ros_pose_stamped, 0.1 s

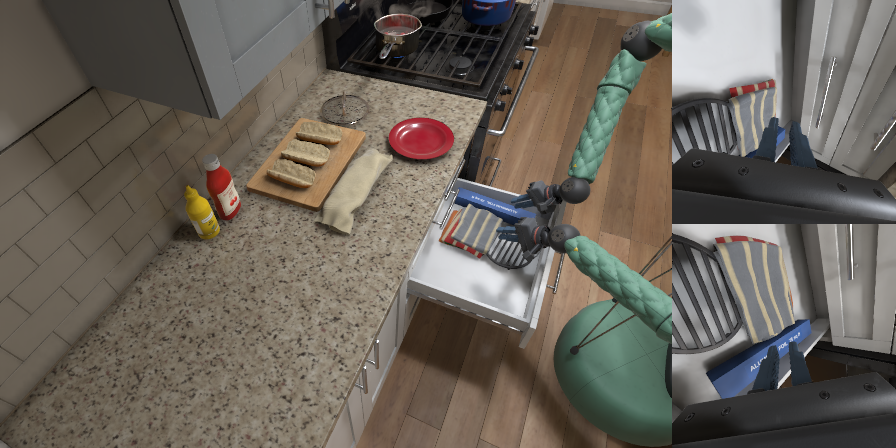R 601 -134 158, 74 -5 -67, 67 -4 74, 15. L 609 46 183, 83 -19 -53, 50 -20 84, 17. Base. Camera 567 1069 1366, 37 -53 -76, -87 -49 -8
right_pose: {position: {x: 0.6008, y: -0.1343, z: 0.1585}, orientation: {x: 0.668, y: 0.625, z: 0.276, w: 0.294}}
right_gripper: {position: 0.0155}
left_pose: {position: {x: 0.6087, y: 0.0459, z: 0.1825}, orientation: {x: 0.705, y: 0.518, z: 0.318, w: 0.365}}
left_gripper: {position: 0.0171}
base: {forward: 0.0000, left: 0.0000, turn_left: 0.000}

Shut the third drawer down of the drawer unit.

right_pose: {position: {x: 0.5973, y: -0.1337, z: 0.1609}, orientation: {x: 0.666, y: 0.628, z: 0.277, w: 0.292}}
right_gripper: {position: 0.0445}
left_pose: {position: {x: 0.6080, y: 0.0495, z: 0.1882}, orientation: {x: 0.705, y: 0.518, z: 0.318, w: 0.365}}
left_gripper: {position: 0.0571}
base: {forward: -0.0001, left: -0.0002, turn_left: 0.000}
